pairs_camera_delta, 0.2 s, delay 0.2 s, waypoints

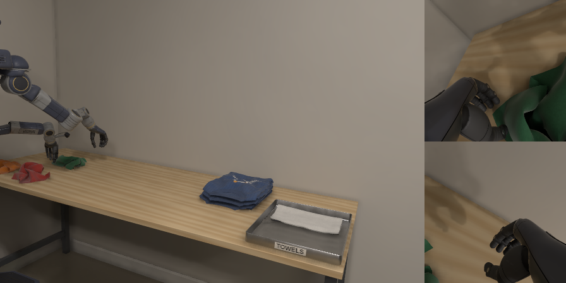R -716 24 2226, -4 98 19, 61 -12 79, 27, tips 15 26 124, 21 68 126, 4 68 126, -13 68 121, -28 70 109. L -997 114 2253, -4 99 15, 29 16 -94, 38, tips 15 -20 125, 21 -73 125, 4 -74 125, -13 -74 122, -27 -76 109. Base. Camera 607, 5 -98 -19

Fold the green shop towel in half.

R: position x=+0 y=+0 z=+0 rotation rx=-0.1 ry=-0.2 rz=+0.2 grip=+1 thumb thumb_x=-1 thumb_y=+0 thumb_z=+0 index index_x=+0 index_y=+0 index_z=+0 middle middle_x=+0 middle_y=+0 middle_z=+0 ring ring_x=+0 ring_y=+0 ring_z=+0 little little_x=+0 little_y=+1 little_z=+0 | L: position x=+1 y=+3 z=+0 rotation rx=+0.1 ry=+0.0 rz=+0.4 grip=-1 thumb thumb_x=+0 thumb_y=-1 thumb_z=-1 index index_x=+0 index_y=+0 index_z=+0 middle middle_x=+0 middle_y=-1 middle_z=+0 ring ring_x=+0 ring_y=+0 ring_z=+0 little little_x=+0 little_y=+0 little_z=+0 | base forward=+0 left=+0 turn_left=+0.0
